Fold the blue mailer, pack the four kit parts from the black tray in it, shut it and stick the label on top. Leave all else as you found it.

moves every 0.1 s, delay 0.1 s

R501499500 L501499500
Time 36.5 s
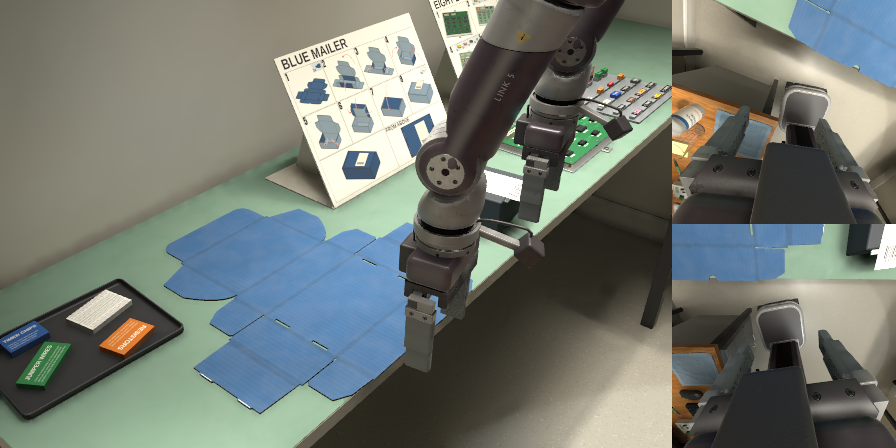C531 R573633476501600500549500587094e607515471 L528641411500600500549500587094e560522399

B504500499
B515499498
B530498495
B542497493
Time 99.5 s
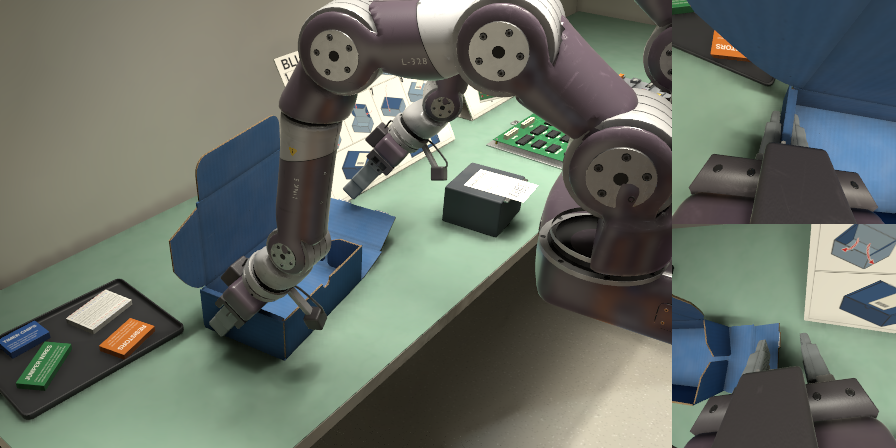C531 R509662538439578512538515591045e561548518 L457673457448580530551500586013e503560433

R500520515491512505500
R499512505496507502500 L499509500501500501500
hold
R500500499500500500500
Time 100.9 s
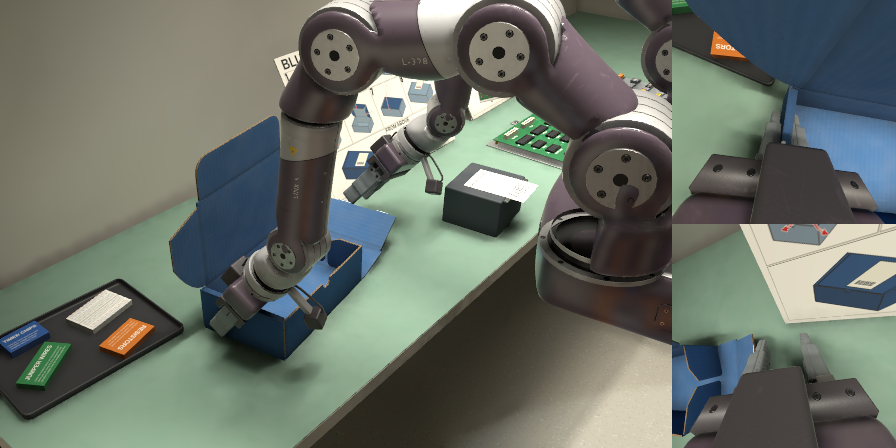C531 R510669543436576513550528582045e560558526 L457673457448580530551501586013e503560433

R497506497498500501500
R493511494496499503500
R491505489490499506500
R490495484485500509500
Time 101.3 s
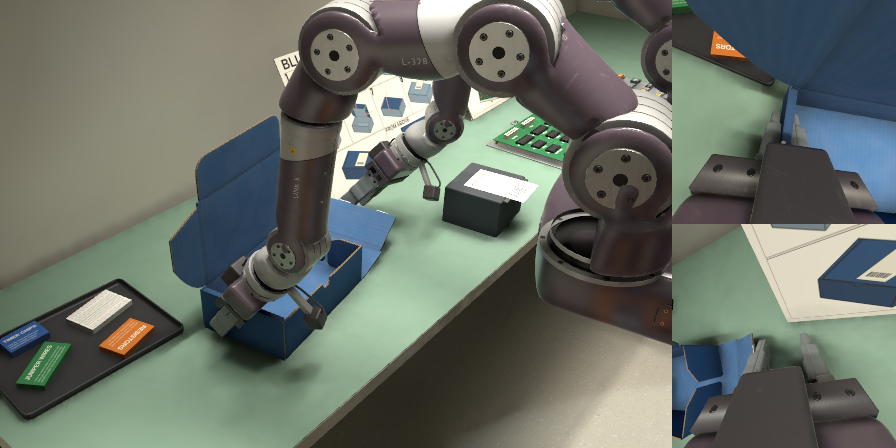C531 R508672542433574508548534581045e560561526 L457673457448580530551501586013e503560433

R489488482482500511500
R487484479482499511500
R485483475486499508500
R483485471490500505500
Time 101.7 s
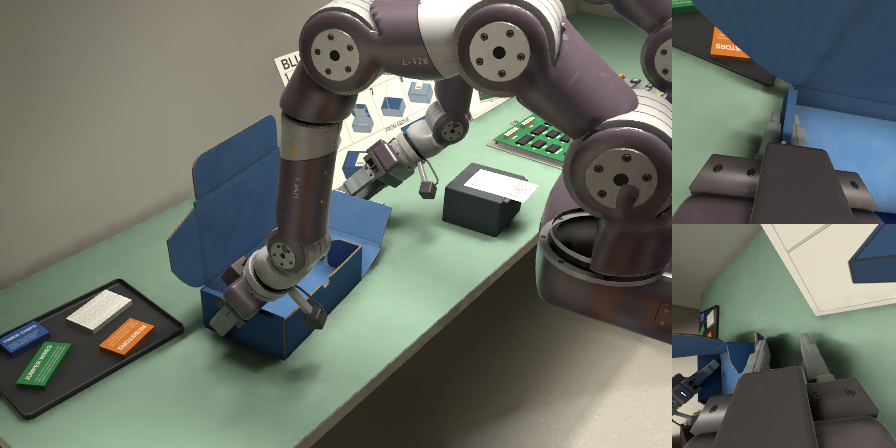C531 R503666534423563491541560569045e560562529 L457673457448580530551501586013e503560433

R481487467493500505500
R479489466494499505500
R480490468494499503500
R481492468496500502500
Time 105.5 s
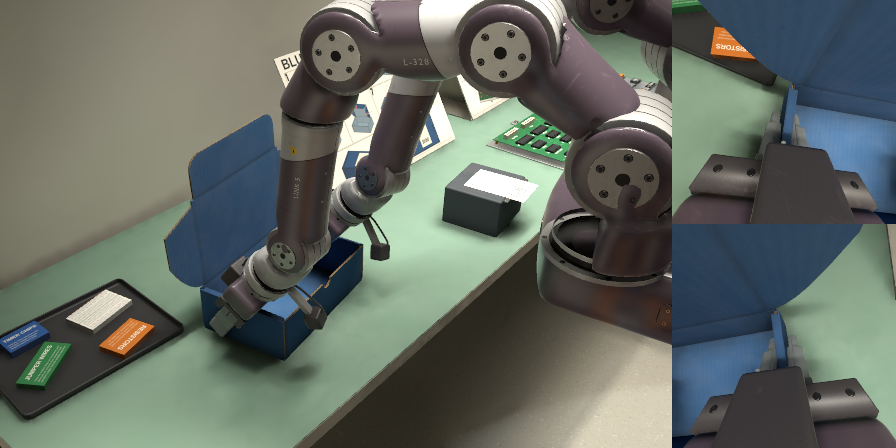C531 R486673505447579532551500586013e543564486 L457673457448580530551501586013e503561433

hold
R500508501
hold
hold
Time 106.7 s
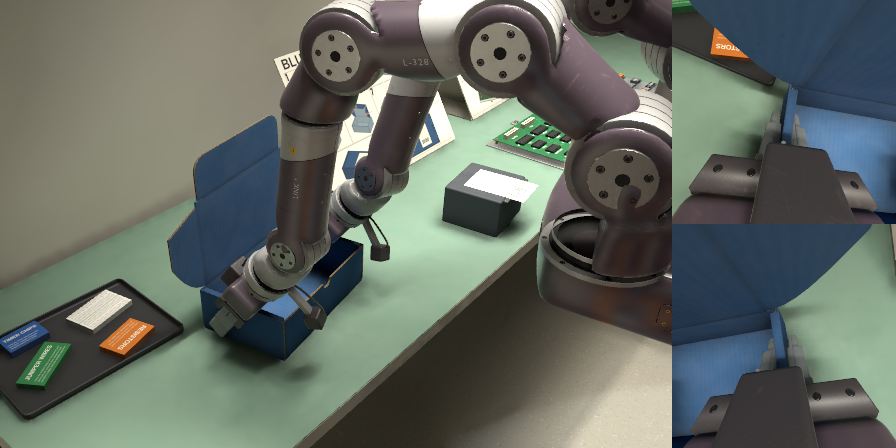C531 R487675505448580531551500586014e543564486 L457673457448580530551501586013e503561433

hold
hold
hold
R500507501502499503490 L499506501
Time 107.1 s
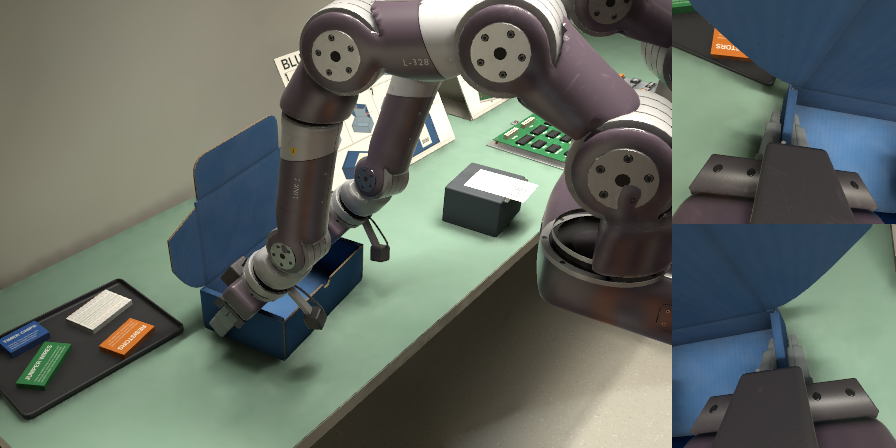C531 R487675505448580531551500586014e543564486 L457673457448580530551501586013e503561433

R501501502 L499504502
R501500508 L501503508
R502499516 L502503516
R503499527 L505503526
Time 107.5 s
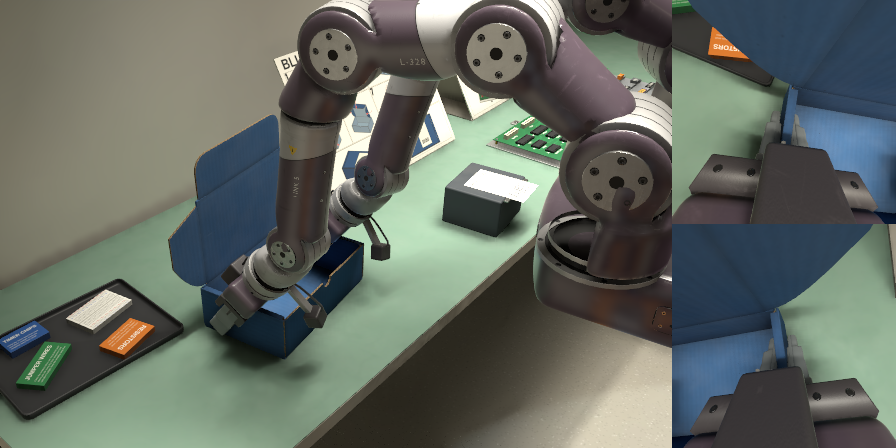C531 R487675507449580531552500586013e543564487 L457673459448580530551501586013e503560434

R504499535 L506503533
R505500537 L507503536
R505500536502499503500 L507503534
R504499529 L506503527
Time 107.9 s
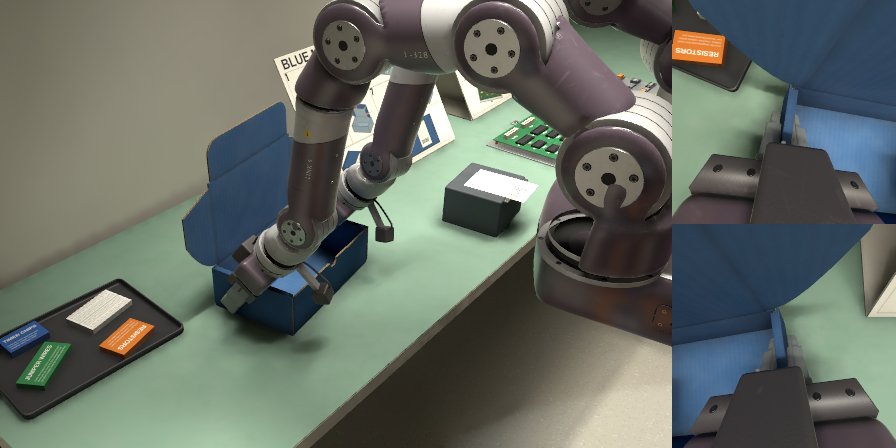C531 R489675520448580531551500586013e544563496 L460673472448580530550501586013e507561443

R503500522 L505503520502500502500
R501500513 L503503511
hold
hold
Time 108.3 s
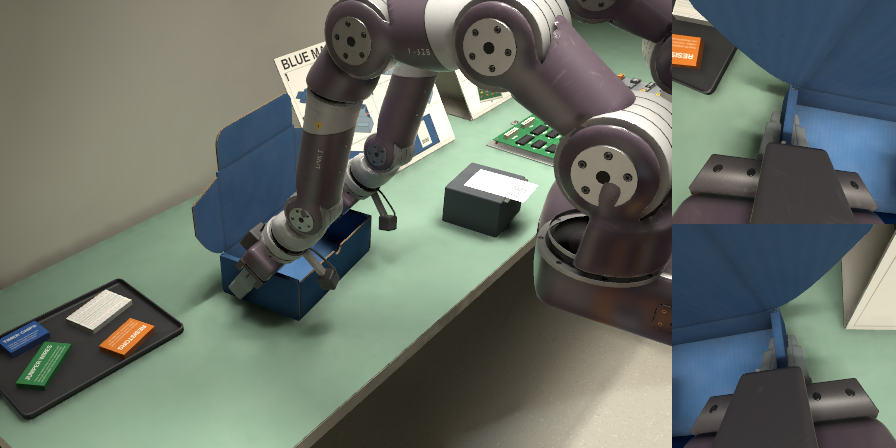C531 R491675527448580531551500586013e546564503 L461673479448580530550500587013e510562448

R499500502502499503517 L500503501501500502540
L500503501501500502540
L500503501501500502540
L500504500501500502540
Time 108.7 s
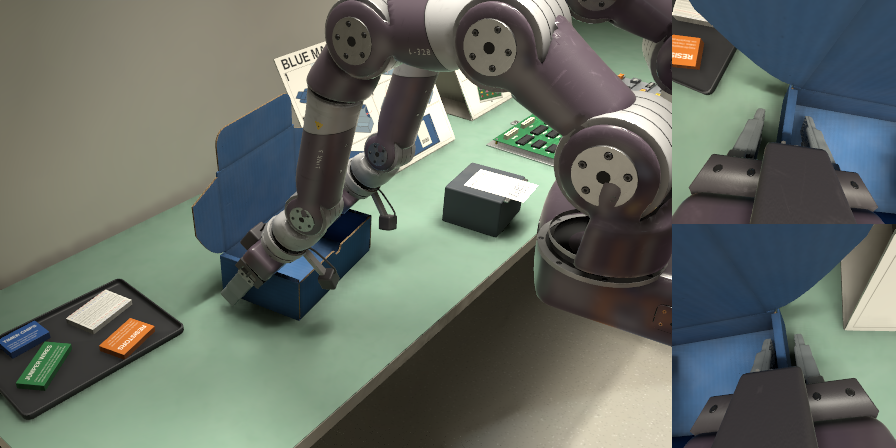C531 R491674527447579531550499586030e546563503 L461673479448580530550500587067e510562449

R500502502 L500504500501500501521
hold
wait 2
R500501502 L500502501
R500493502 L500493501
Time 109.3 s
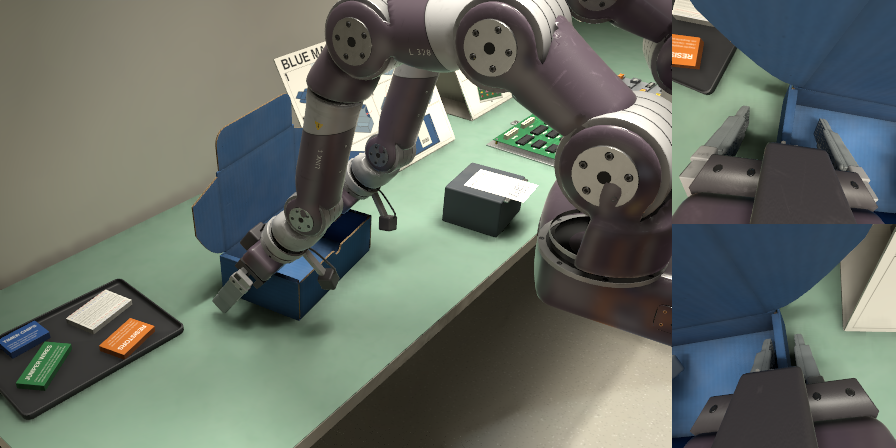C531 R491674527447578532550499586030e546564503 L461673479448580530550500586094e510562448

R500481502 L500482500
R500464500 L501464500
R504454500 L503453496501500500500
R518458505501500499500 L504456483500498495500
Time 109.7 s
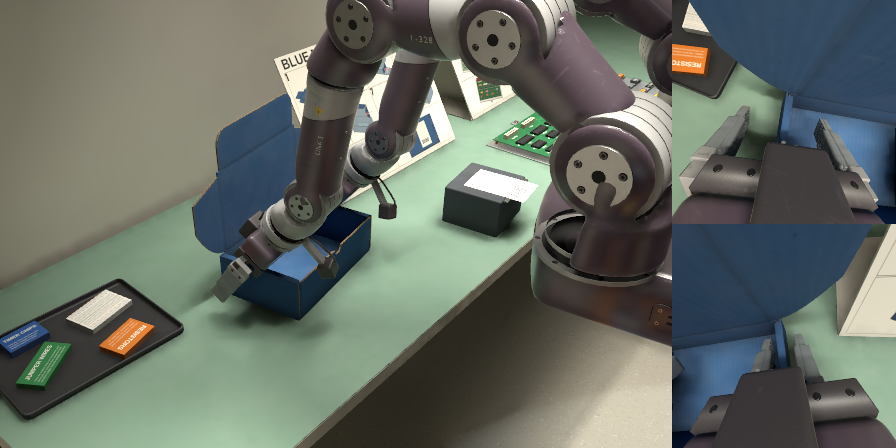C531 R490666528446578532550499587030e548556502 L461666480448580530550500586094e512555447

R532470511503500496500 L506466468498496490500
R541482515504499494500 L507477457496493487500
R545491517505500494500 L507484453494491486500
R535495513504500496500 L506489463494493489500
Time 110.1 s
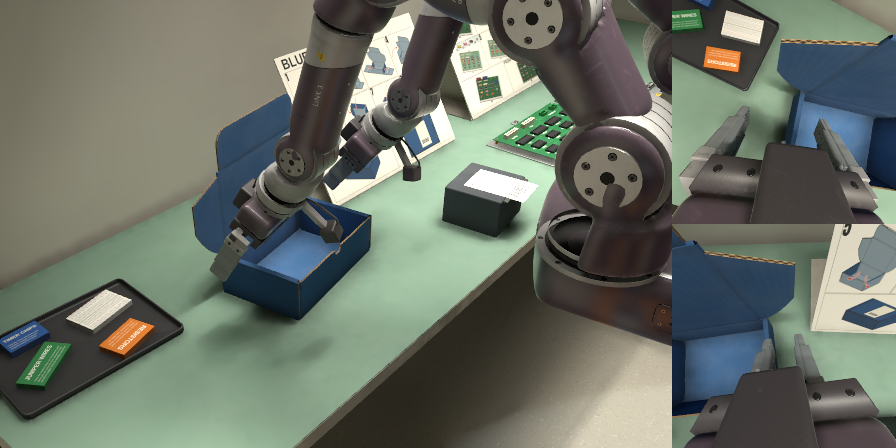C531 R502652532449579534549494587030e556541504 L464650467456586526545496589094e515538437

R523497508503500497500 L504493475496495493500
R518498506502500497500 L503495481497496495500
R516498506502500498500 L502495482497497495500
R516498506502500498500 L502495483498497495500
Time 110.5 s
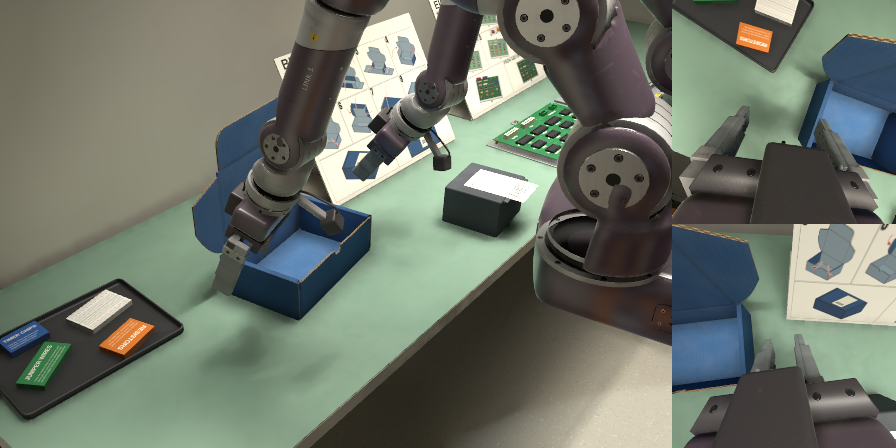C531 R514651536453580537548487587030e560537507 L466647455465592517537497593094e515532431

R516498506501500498500 L502495484498497496500
R516498505501500498500 L502495482498497496500
R515498505502500498500 L503495482498497496500
R515498505502500498500 L504496485498498495500
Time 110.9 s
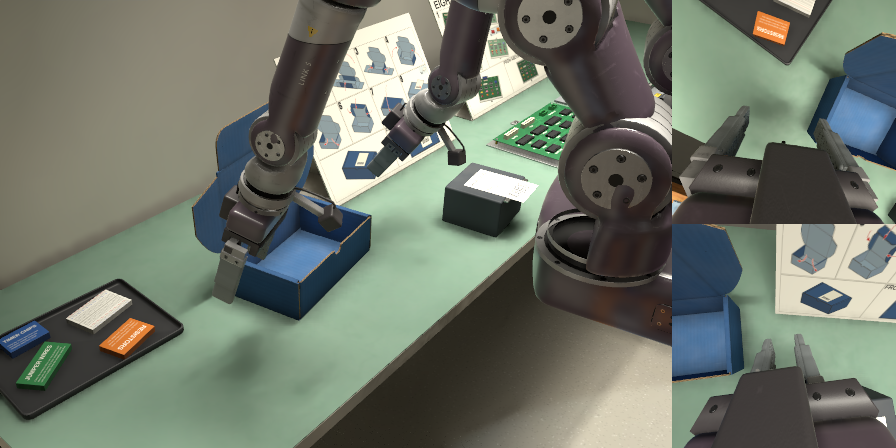C531 R520650539455581539547484587030e562535509 L467645448471595512532498595094e515530428

R514498504501500498500 L504496487498498495500
R514498504501500498500 L504496487499498496500
R514498505502500498500 L504496486498498496500
R515498505 L503495485498497496500
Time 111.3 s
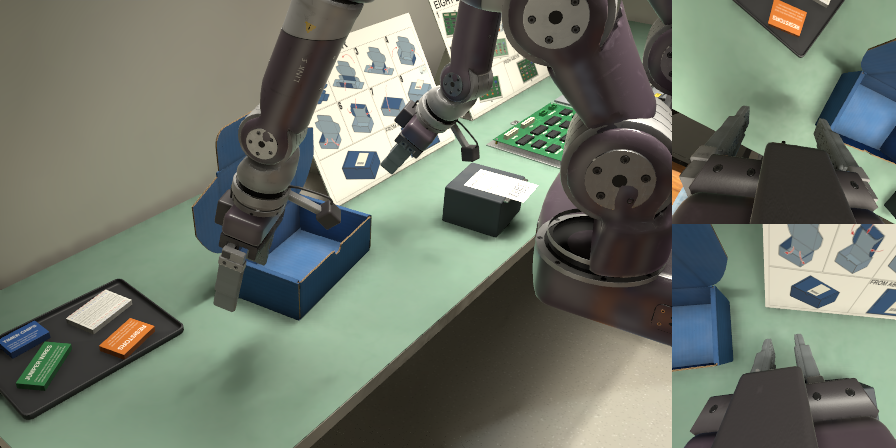C531 R526649540458581540547481586030e565534510 L468644442477597509529498596094e515528425

R516497505502500498500 L504495484498497496500
R528496510503500496500 L506492472497495492500
R543495515504500495500 L508488459496493487500
R550493518505500494500 L509488461497493488500
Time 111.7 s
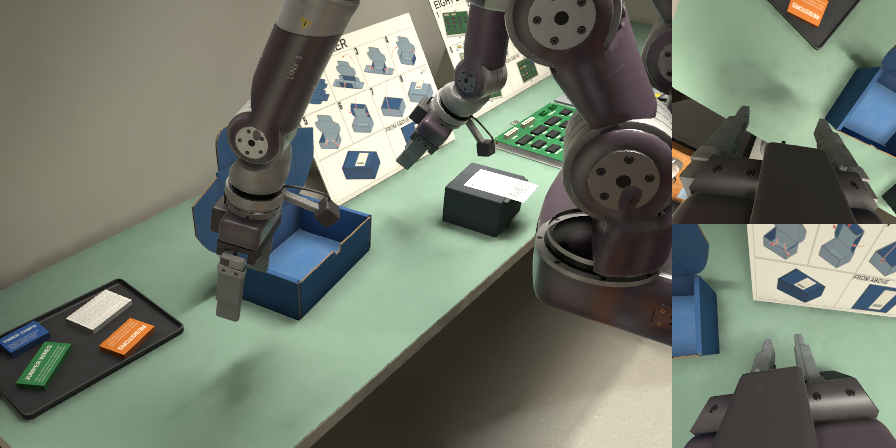C531 R535648544461581543545477586030e568532512 L470641433485599505524499597094e515526420

R551493518506499493500 L507491471497495491500
R551494519506499493500 L504495485
R551494519506500493500e523494521 L502498496499499498500
R552493519505500493500
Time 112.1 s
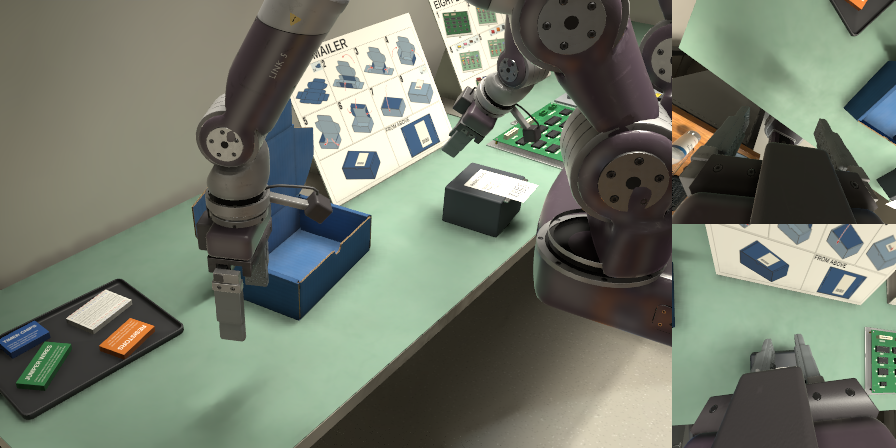C531 R556645551467581549541466585030e578529520 L472638421499600501516499599094e514525414

R551493519505500493500
R552493518506500493500 L501500499
R550493518506500493500
R541494514505500494500
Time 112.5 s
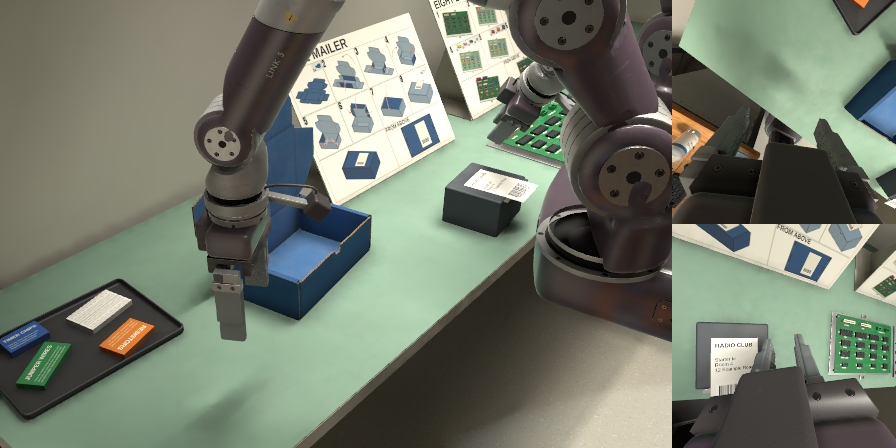C531 R578642559475580554537456582030e592526529 L472638421500600501516499599094e514524414

R529496510504500496500 L500499500
R515498505
R505499502
R502499500500501499500
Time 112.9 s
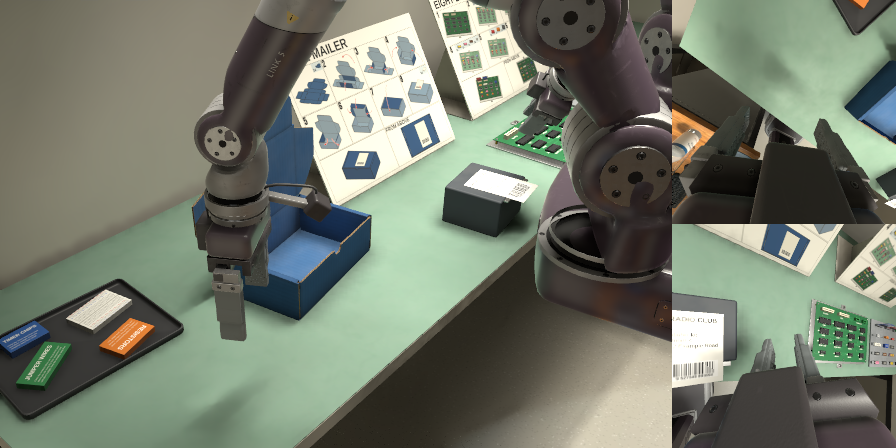C531 R591640563479579558534450580030e602526532 L472638421500600501516499599094e513524414

hold
hold
R501499500
hold
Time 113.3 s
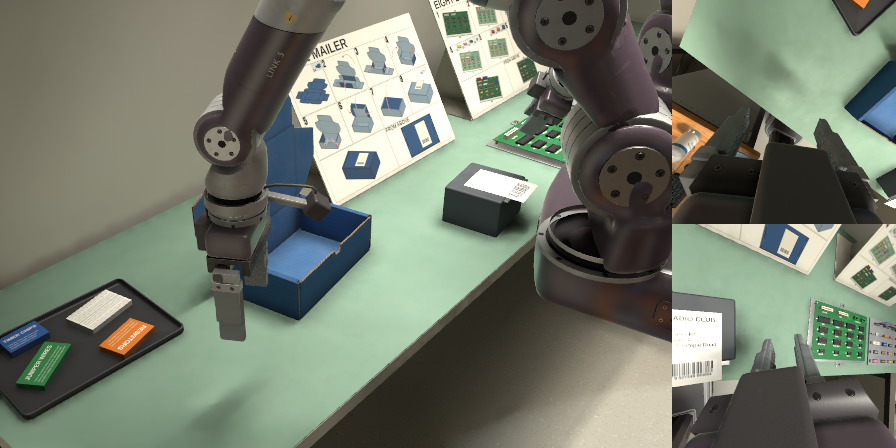C531 R591640564480579558534450580030e602525532 L472638421499600501516499599094e514524414

L501499499
L502499498
hold
L501499499
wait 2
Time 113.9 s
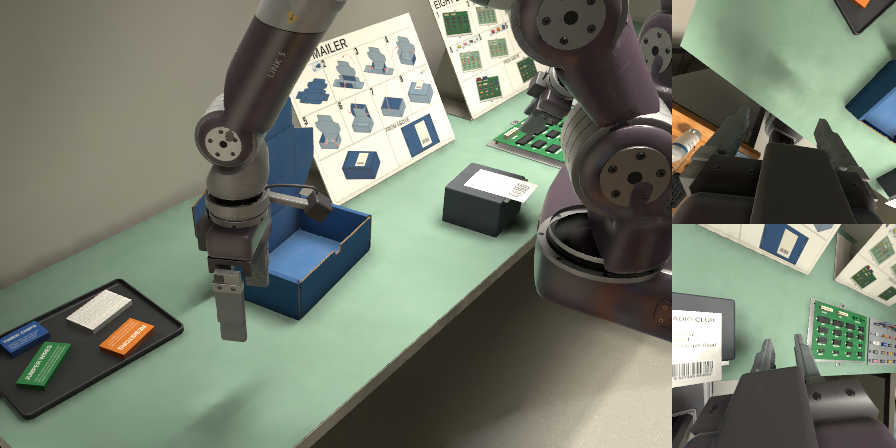C531 R591640564480579558534450580030e602525532 L472637420499600501516499599094e514524414

B502500500
B511501500
B523502499
B536503498
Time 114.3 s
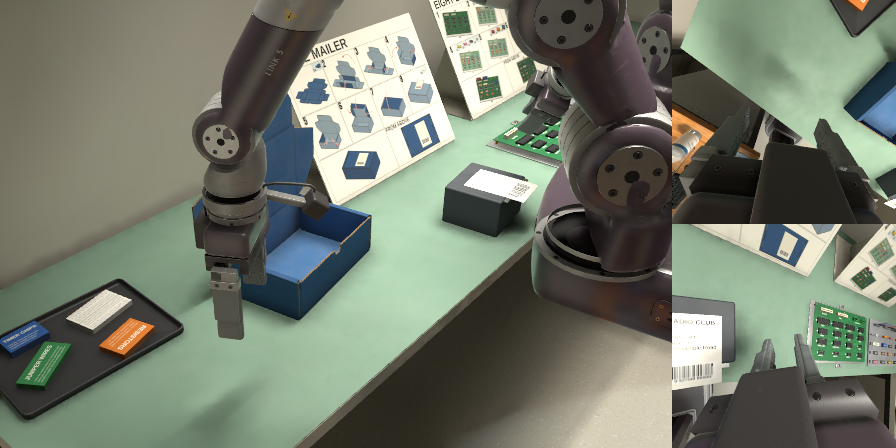C531 R589640565480579558534450579030e600525533 L471637421499600501516499599094e512524415

B546504498
B554505498
B557505497
B557504497
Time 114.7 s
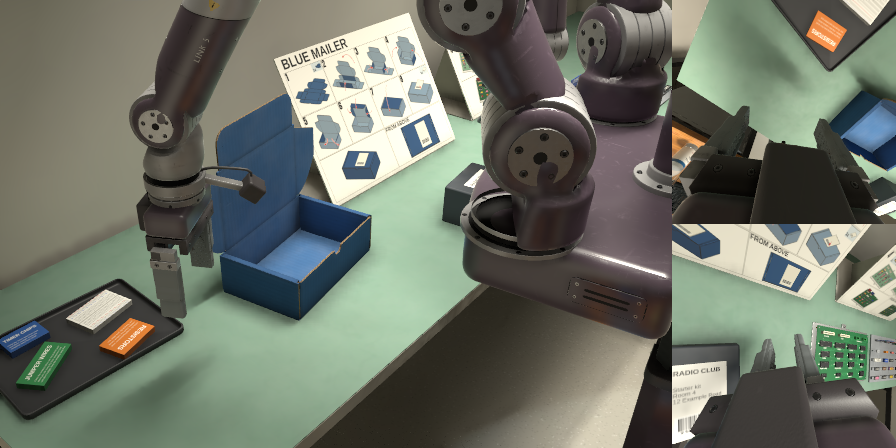C531 R570640575480579558534450579030e584525541 L450638432499600501517499599094e495524424

B555504498
B552504498
B544504498
B534503499
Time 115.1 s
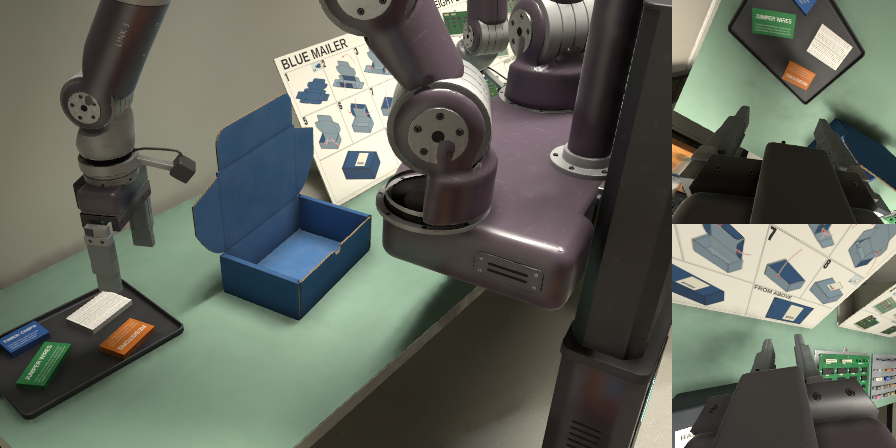C531 R550640586481579558535450579030e563525553 L429638444500600501517500598094e473524436

B520502499
B508500499
hold
hold
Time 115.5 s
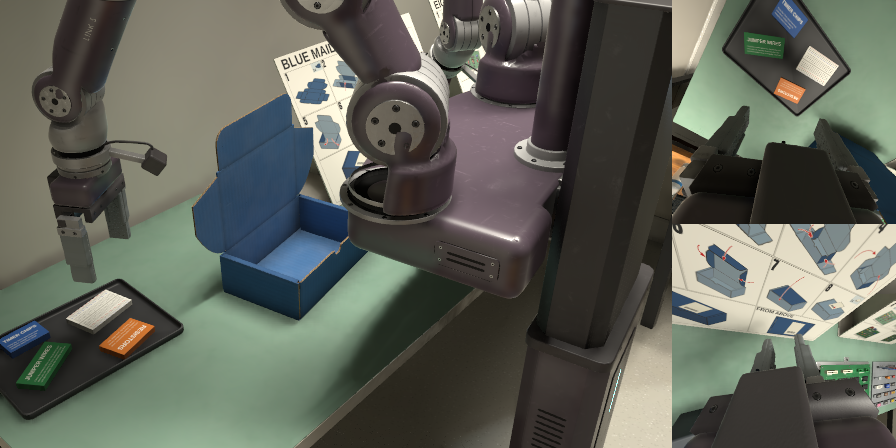C531 R544640589481579559535450579030e554525557 L422638448500600501518499598094e464524441

hold
hold
hold
hold
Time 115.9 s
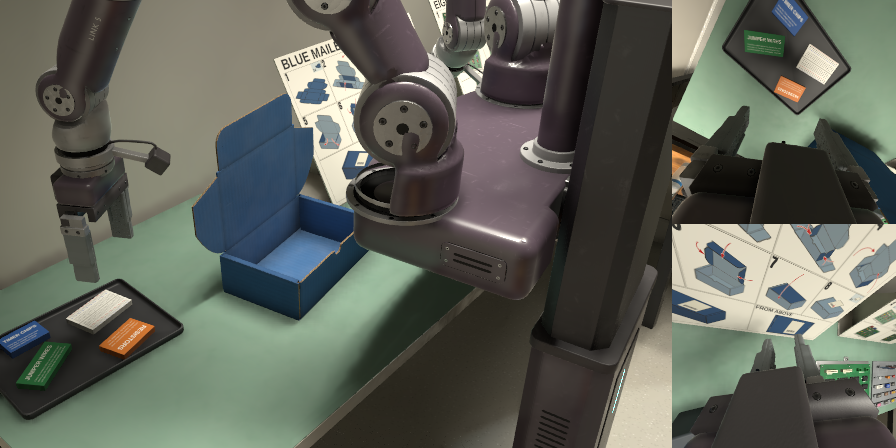C531 R544640590481579558535450579030e554525557 L423638448500600501518499598094e464524441

hold
hold
hold
L498503502500496500475
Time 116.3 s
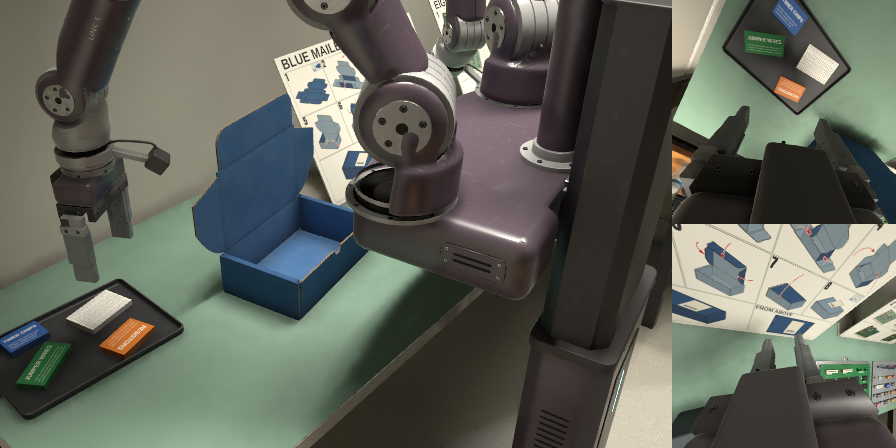C531 R544640589481579559535450579030e554525557 L423637448499600501518499598094e464524441

L496506504500490500500
L494510506500484500500
L493513509500479500500
L492515510500477500500
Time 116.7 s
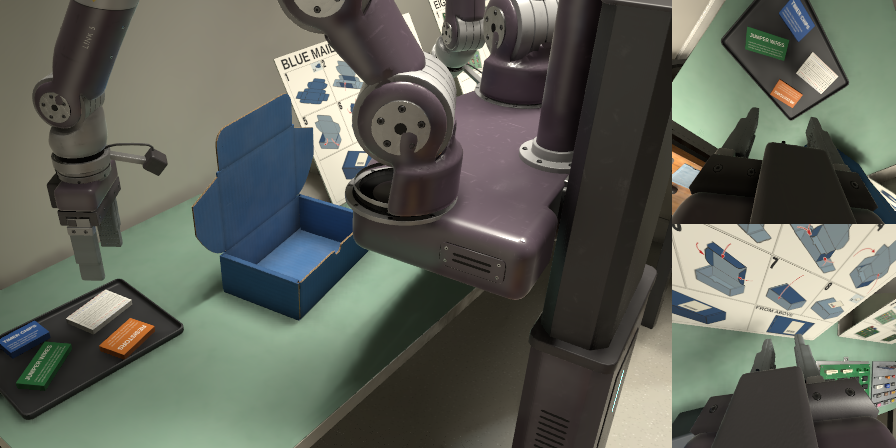C531 R544640590481579559535450579030e554525557 L420641450500600500499500600069e462527442

L491515510500477500500
L491515510500477501500
L492515510500477501500
L492516510500477500500
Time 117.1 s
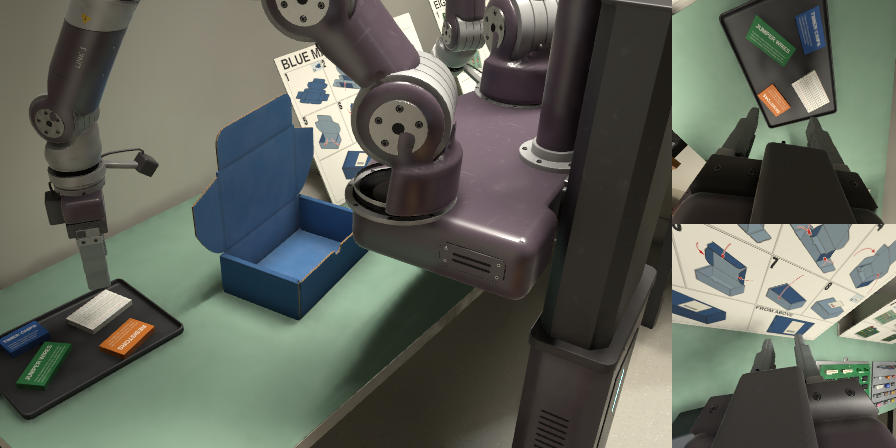C531 R544640589481579559535450579030e554525557 L416648455500600500464500593069e457534446

L491515510500477500500
L490515510500476501500
L491515510500477501500
L492516511500477501500
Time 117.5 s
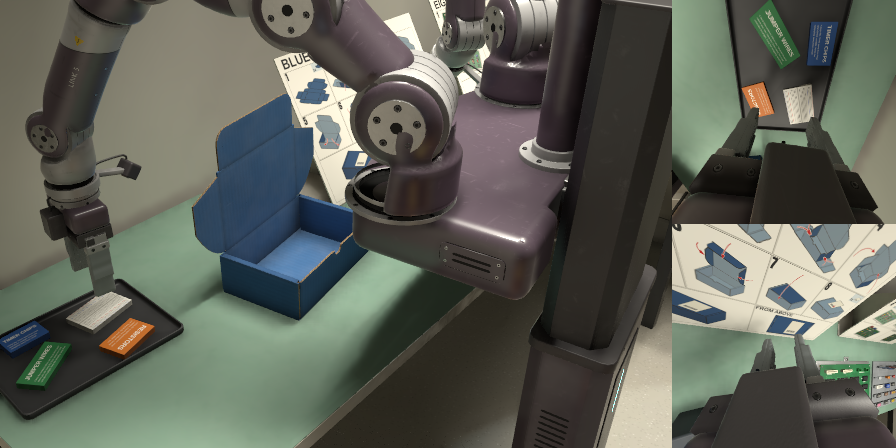C531 R544640589481579559535450579030e554525557 L412656460500600500433500574069e453541449

L492515510500478501500
L493511507501482500500
L496506505501488500500
L498503502500494501500
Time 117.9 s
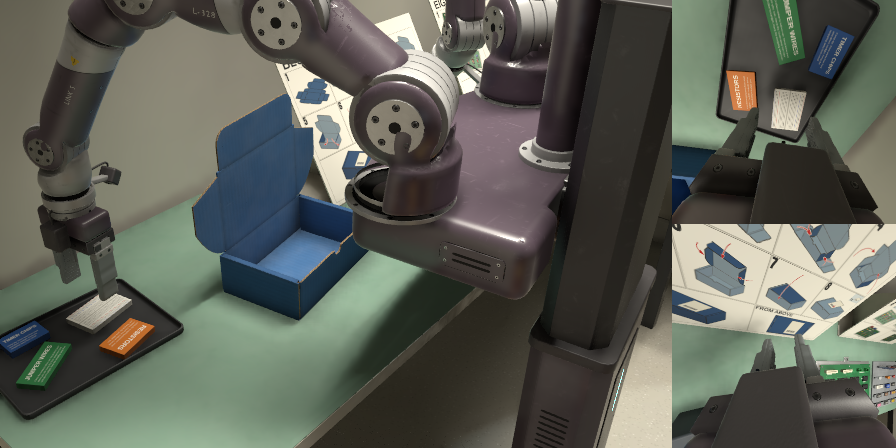C531 R544640590481579558535450579030e554525557 L408662464501600500414501551069e449549452

hold
hold
hold
L497506496
L493515493500499500500
